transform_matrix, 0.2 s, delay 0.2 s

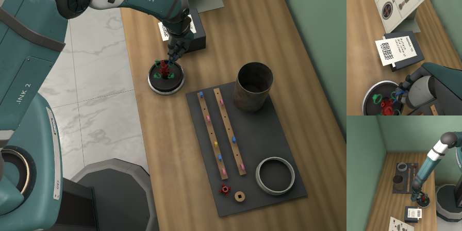R 468 342 97, -46 -24 -86, 75 42 -52, 0, tips 14 40 124, 24 50 126, 6 52 125. Base. Camera 418 -187 945, 1 36 -93, 97 -22 -8
matrix: -0.485 0.746 -0.457 0.468 0.875 0.423 -0.238 0.342 0.016 -0.515 -0.857 0.097; gripper: 0.000; thumb: 0.014 0.040 0.124; index: 0.024 0.050 0.126; middle: 0.006 0.052 0.125
base: 0.000 0.000 0.000

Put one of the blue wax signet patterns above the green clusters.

matrix: -0.484 0.746 -0.457 0.465 0.875 0.422 -0.238 0.341 0.015 -0.515 -0.857 0.094; thumb: 0.015 0.045 0.122; index: 0.023 0.046 0.124; middle: 0.006 0.049 0.123
base: 0.000 0.000 0.001
